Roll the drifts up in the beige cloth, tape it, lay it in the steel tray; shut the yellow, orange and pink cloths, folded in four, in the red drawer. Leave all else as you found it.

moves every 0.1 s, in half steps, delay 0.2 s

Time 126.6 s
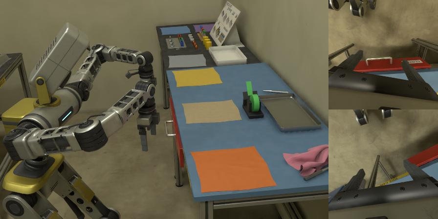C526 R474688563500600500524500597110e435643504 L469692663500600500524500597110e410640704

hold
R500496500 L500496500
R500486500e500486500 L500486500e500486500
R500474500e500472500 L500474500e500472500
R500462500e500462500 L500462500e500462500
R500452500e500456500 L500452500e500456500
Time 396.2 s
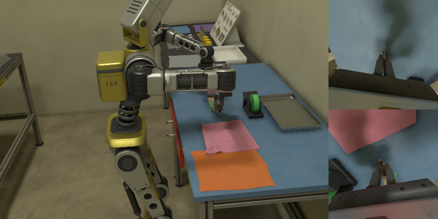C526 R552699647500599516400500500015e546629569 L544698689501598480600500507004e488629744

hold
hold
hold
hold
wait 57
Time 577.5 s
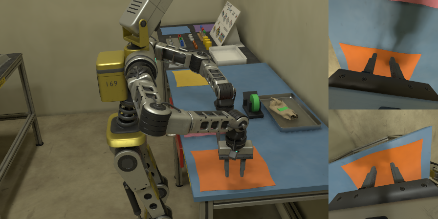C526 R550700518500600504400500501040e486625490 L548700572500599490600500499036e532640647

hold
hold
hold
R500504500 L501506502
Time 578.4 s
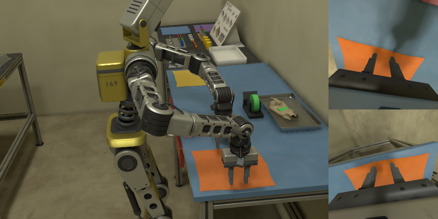C526 R552703513500600503400500493040e487625490 L547703570501600490600500507036e531641646

R501514497 L500514500
R499510498 L500510500
L500506500
R500504500500500500497
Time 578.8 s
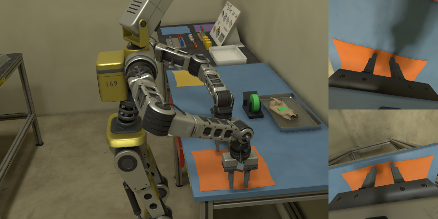C526 R552707513500600503400500493040e488625490 L547706570500600490600500507036e530643645

R500504500
hold
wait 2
R500504500501500502495 L500504500500500500496
hold
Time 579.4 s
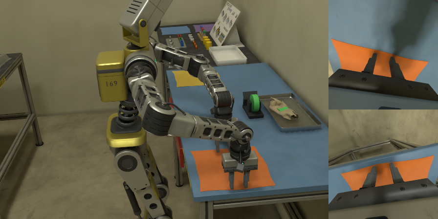C526 R552707513500600503400500493037e488625490 L547707570501599490600500507036e530643645

hold
hold
R497504499500500500496 L501504502500500500495
hold
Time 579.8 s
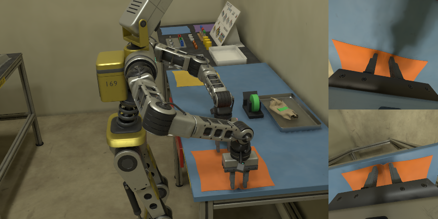C526 R552707513500600503400500493032e489625490 L547707570501599490600500507032e530643645

hold
hold
R500504500501500502494 L501504502500500500494
hold
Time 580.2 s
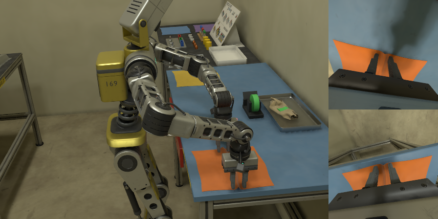C526 R552707513500600503400500493028e488625490 L547707570501599490600500507027e530644646

hold
hold
R499504498500500500496 L500504500500500500496
hold
hold
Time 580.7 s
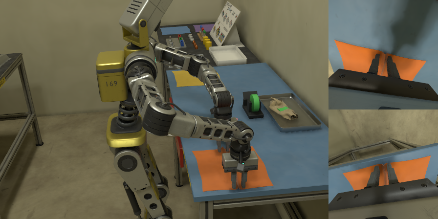C526 R552707513500600503400500493018e489625490 L547707570501599489600500507018e530644646

hold
R498504501500500500494 L501504502500500500494
hold
hold
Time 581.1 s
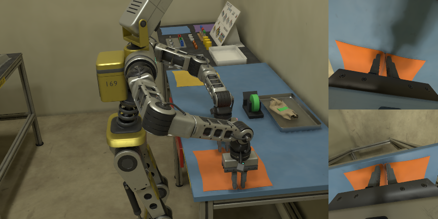C526 R552707513500600503400500493012e488625490 L547707570501599489600500507012e530644646

R499504498
R499504498501500502497 L502504499501500502497
R499504498501500502505
R500504500
L501504502
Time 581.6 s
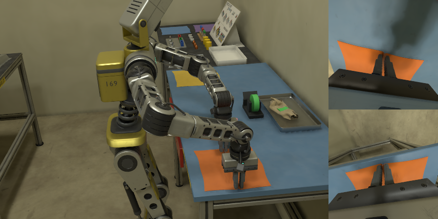C526 R552707513500600503400500493008e488625490 L547707570501599489600500507008e530644646

R500504500500500500504 L501504502502500499497
hold
L500504500500498500504
hold
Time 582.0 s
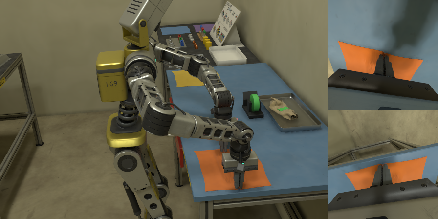C526 R552707513500600503400500493003e488625490 L547707570501599490600500507003e530644645

R500504500500500500490 L500504500500500500495
hold
hold
hold
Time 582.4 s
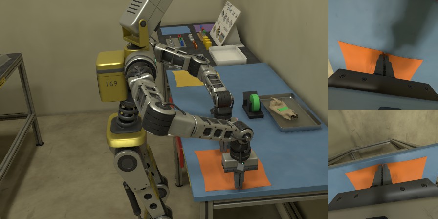C526 R552707513500600503400500493003e488625490 L547707570501599490600500507002e530644646

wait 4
R500488500 L500488500498500501500
R498472501 L502472499496498500500
R499454503 L502454499496498500500
R499442503 L500444500496500500500
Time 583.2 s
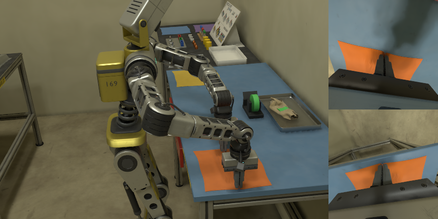C526 R552704513500600503400500493003e487625490 L547704570501599488600500508002e531643647

R496440506 L503440505496502500500
R493442510501504502500 L503442512496504500500e515466522
R491440513501506502500 L503442512496506500500e513468518
R491440513500508500500 L504442514497506499500e510472517
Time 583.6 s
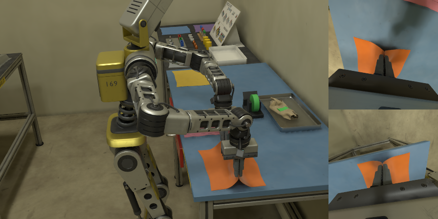C526 R551692514500600503400500494003e484625489 L547691571501599485600500506002e534637651

R488448517500508500500 L506446517498508501500
R487454524498510501500 L508452523500510500500
R484462536496514502500 L510462531500514500500
R479472545496518502500 L512472541503518501500
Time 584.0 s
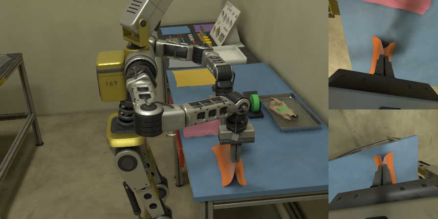C526 R549681517500600503400500499003e482624489 L548681574500599483600500501002e535633654

R476476549496518502500 L514476544503520501500
R476476549496518500500 L515478546502520499500
R477476550494520501500 L512478545502518499500
R477478550495520503500 L515478546504518500500
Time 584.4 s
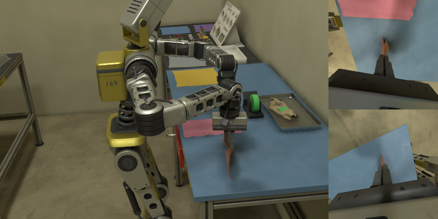C526 R543674528500600499401500513003e483623489 L551674584498599484599500486002e537629663

R475484551496520502500 L515482542504520498500
R476490553496520502500 L513488538503520496500
R477494555495520504500 L512494536503522496500
R480498556495522504500 L512498536501522497500
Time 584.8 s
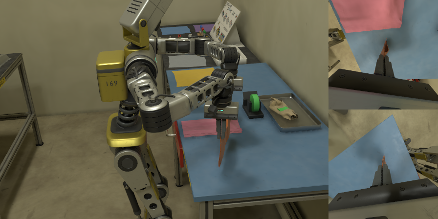C526 R539670537499600496403500526003e487622490 L554670592497599486597499474002e538628668

R480500556495522504500 L513500533500520496500
R478500557497522504500 L513500533502520495500
R476498558497520504500 L512500534502522495500e499492531
R478498557495520504500e555472527 L512500534502522495500
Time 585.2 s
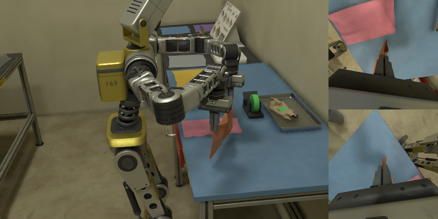C526 R534670551495600492410499543003e499617494 L557670601499599488591496458002e538627676

R478500557495522503500e555466532 L513498533500520496500
R478500557495522503500e556474535 L514498535501520497500
R478500557497522504500e554476541 L514498535503522496500
R478498557497522504500e553476543 L513498533502522495500
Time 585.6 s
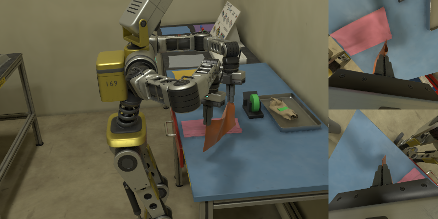C526 R529670563492599489417499556003e511611500 L560670608500599489583493444002e538626682

R478498557497522504500 L512500534502520495500
R478498557495522504500 L512500534500520496500
R478500557495522504500 L513500533500520496500
R481500553496520502500 L513498532500520496500
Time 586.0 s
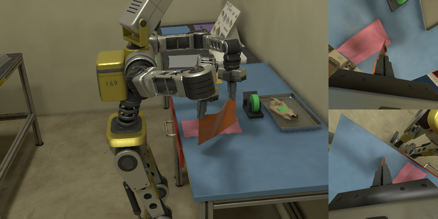C526 R524669575487598488427499569003e522606511 L562669616502599490573491432002e537626688

R487500535498512501500 L507500519501512497500
L503500505
hold
hold
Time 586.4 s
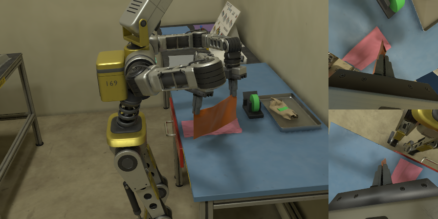C526 R521669583485598487434500575003e529604519 L564669620503599489566490425002e536626692

hold
R492500526501510502500 L504500514501510497500
R486500551504518505500 L507500525503518496500
R486500564509520505500e525490544 L507500530505522496500
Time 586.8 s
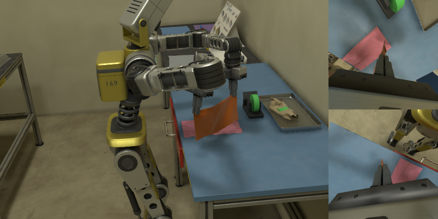C526 R520669584484598488436499577003e529604520 L564669621504599490564490424002e536626692

R488502565512522503500 L506500526505522497500
R488502563512522503500 L505500524507520497500
R488502563513522505500 L505502524507520497500
R488500565513522505500 L506502526505522496500
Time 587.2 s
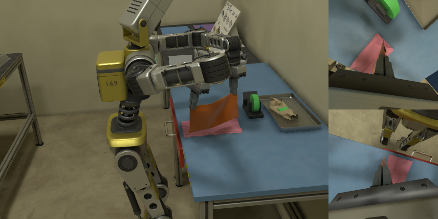C526 R518670596481598496447493585003e534602527 L566669626504600492552491415002e535626695

R488500565513522505500 L504502527505522497500
R488502565514522502500 L504502527505520497500
R490502564514522502500e512498536 L506502526505520497500
R490500564513520505500e512498536 L505502524505522497500
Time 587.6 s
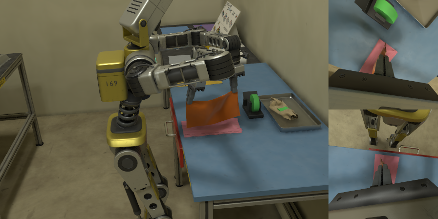C526 R515670612478597510464482592003e539603536 L567670632506600496537494407002e534625699

R490500564513520505500 L505502524507522497500
R490502564514522502500 L506502526506520495500
R489502562514522502500 L506500526505520496500
R490500564515520504500 L505500529505520497500
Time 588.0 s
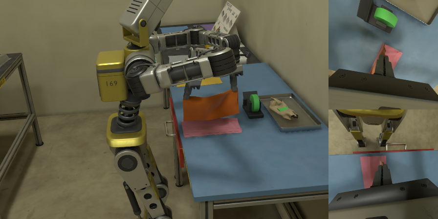C526 R513670626478595523479473594003e541603545 L568670638509600500521498402002e533625702

R491500566515516504500 L503502534505516497500
R493502565516510501500e508504540 L500502547508510498500
R495502564518504500500e506504537 L498502556508504498500
R497502563518502500500 L496502562508502498500
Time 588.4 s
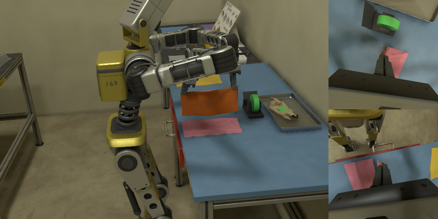C526 R511670640479591535491462592003e543604553 L568670645511599503510502401002e530624708

R495504564518502500500 L496504562508502498500
R495504564518504500500 L496504562509502500500e476490538
R495502564519504502500 L496502562509502500500
R497502563519502502500 L498500561508502498500
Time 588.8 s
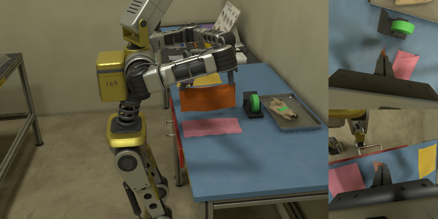C526 R510671654480586547493451587003e544607562 L567671658512599508508508401002e525624716

R497502565518502500500 L498504561508502498500
R497504563517502499500 L498506561508502498500
R496506562515502500500e499514540 L495508560506502499500
R495510555513500500500e498516538 L495510555506500499500
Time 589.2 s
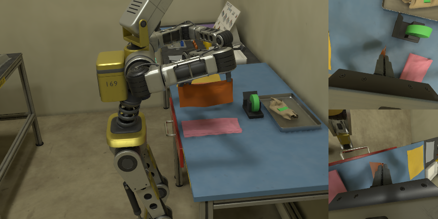C526 R509672668480579558494440580003e545611570 L567672672513598514507513401002e519623723

R497510550512500501500e498520534 L497510550504500500500
R498508538e497516528 L498508538504500500500
R499506527504500500500 L499506527
R500504513 L500504513503500501500
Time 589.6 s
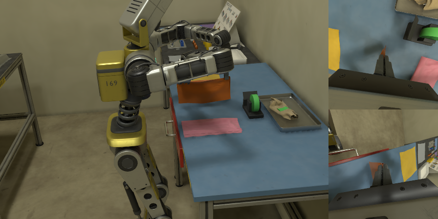C526 R508674678480574564495434575003e544615578 L566674682513598517507516402002e514624729

L500500504
hold
hold
L500500500
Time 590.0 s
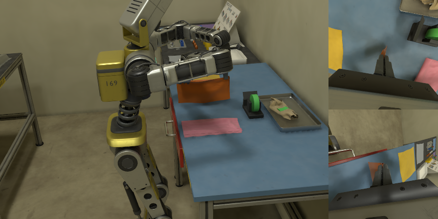C526 R508674680480574565495433574003e544616579 L566674684512598518507517402002e513624730

hold
hold
hold
hold
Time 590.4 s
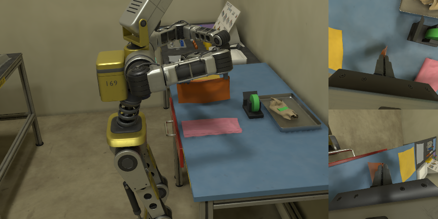C526 R508674680480574565495433574003e544616579 L566674684513598518507517402002e513624730

hold
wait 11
R499508498 L499508498
R498516496 L500516496
R499524494 L501524493
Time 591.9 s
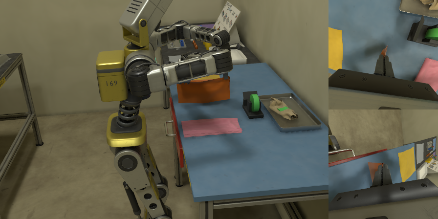C526 R508674680480574565495433574003e544616579 L566674684513598518507517402002e513624730

R502526490 L502528490
R501526484498500501500 L501528484502500499500
R501524478496500500500 L501524479
R500520476493500499500 L502520475504500500500
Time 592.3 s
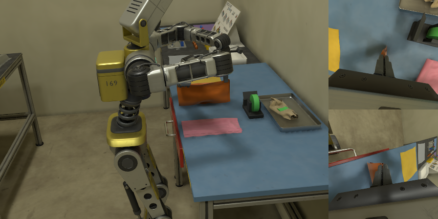C526 R508679678480574564495433574003e545619578 L566680682512598518507518402002e515626728

R502518475493502499500 L502518475506500499500
R503518474495502498500e501492488 L502516475505502497500
R501516473495500498500 L502516475505502497500
R501516473495500498500 L501516473506500499500
